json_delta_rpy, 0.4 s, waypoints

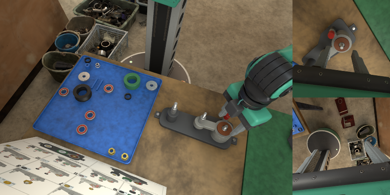R 398 -379 1161, 0 0 -100, 0 -100 0, 110. L 485 435 942, 6 -3 -100, 69 73 1, 52. Camera 822 317 1472, -48 -20 -85, -44 89 4

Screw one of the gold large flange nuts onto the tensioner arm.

{"right": {"position": {"x": 0.2, "y": -0.5, "z": -0.3}, "rotation": {"roll": 0.1, "pitch": 0.0, "yaw": 0.0}}, "left": {"position": {"x": 42.9, "y": -58.4, "z": 41.0}, "rotation": {"roll": -0.1, "pitch": 0.9, "yaw": 11.8}, "grip": 0.24}}
